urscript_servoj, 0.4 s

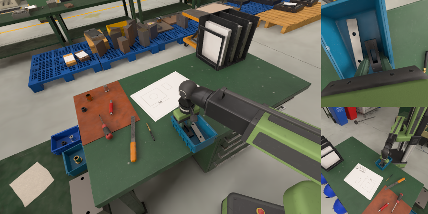R joints -63 119 0 -90 20, 339 572 24, 1 1 -100, -69 72 0, 32. Torso joints 580. Camera -117 510 678, 63 26 -73, 29 -95 -8
servoj([-1.1046, 0.119, -0.0026, -1.5634, 0.3445])
rq_move(181)
set_torso([0.580])

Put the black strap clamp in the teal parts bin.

rq_move(147)
